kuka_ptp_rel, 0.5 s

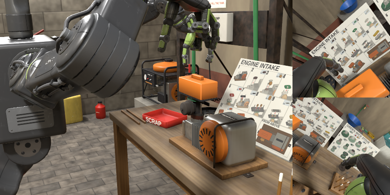R joints 142 75 -90 118 -80 101 -135, 350 -319 398, 0 0 -100, 100 0 0, 96, tips 15 -12 123, 23 106 124, 6 106 125, -10 40 67, -21 39 60. L joints 102 15 -76 80 64 -93 63, 571 16 305, 0 1 -100, -100 -2 0, 77, tips 15 -1 125, 24 -92 126, 6 -93 126, -10 -40 66, -21 -39 59. Torso joints 428. Base. Camera 6 -954 474, 35 90 -26, 93 -37 -4

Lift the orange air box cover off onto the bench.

L: PTP_REL {A1 -1.48, A2 0.72, A3 -0.80, A4 1.99, A5 -1.40, A6 0.75, A7 1.90}
L: GRIP(39.1)
L: SET_thumb({thumb_x 0.0, thumb_y -13.8, thumb_z 0.4})
L: SET_index({index_x -0.2, index_y 21.6, index_z -0.1})
L: SET_middle({middle_x -0.1, middle_y 19.5, middle_z 0.1})
